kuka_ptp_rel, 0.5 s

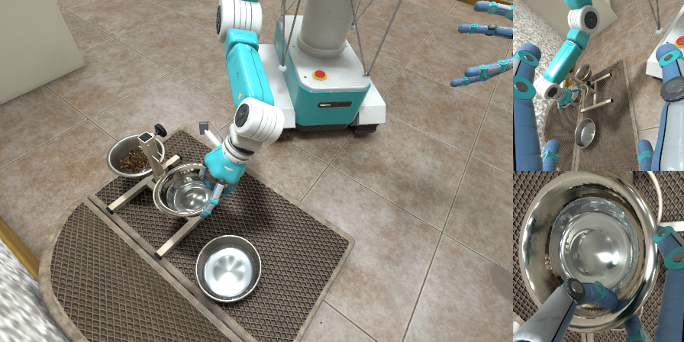R joints 46 13 7 71 -20 -88 -80, 561 -416 229, 7 -49 -87, 14 87 -48, 5, tips 0 14 106, 61 0 123, 0 32 129, -63 0 124. L joints 57 35 -19 92 111 -90 22, 474 81 505, -43 -84 -33, -90 44 5, 126, tips 0 73 123, 73 0 123, 0 -73 123, -73 0 123. Torso joints 18. Camera 892 -387 753, -57 13 -81, 13 99 7

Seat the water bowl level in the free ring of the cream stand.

R: GRIP(0.0)
